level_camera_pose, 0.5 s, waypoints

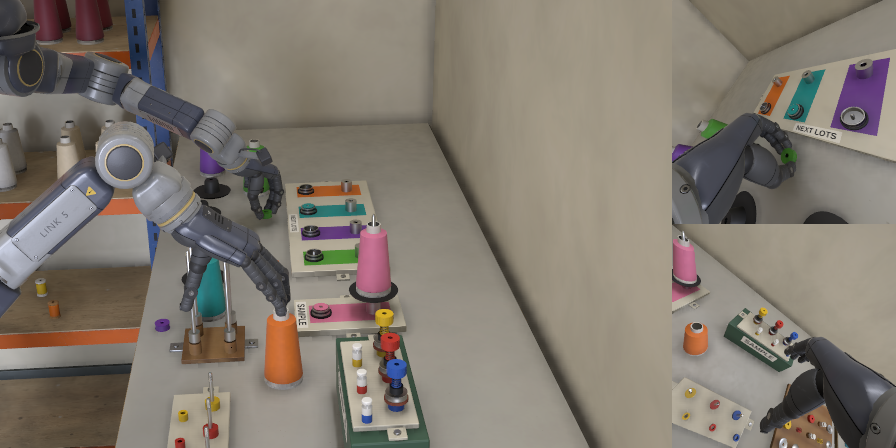R -138 606 1103, 0 100 0, 100 0 7, 96, tips 15 -12 123, 21 106 124, 4 106 125, -13 107 122, -28 104 102. L -156 818 1872, 2 100 4, -60 4 -80, 18, tips 15 -31 124, 23 -64 125, 6 -64 125, -10 -41 58, -21 -40 52. Base. Camera 1693, -1 41 91, 100 1 0
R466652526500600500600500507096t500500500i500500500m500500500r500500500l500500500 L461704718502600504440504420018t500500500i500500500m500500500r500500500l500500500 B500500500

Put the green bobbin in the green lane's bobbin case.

L473695698502600504428504430003t501491498i499505499m500504499r500499499l500499499
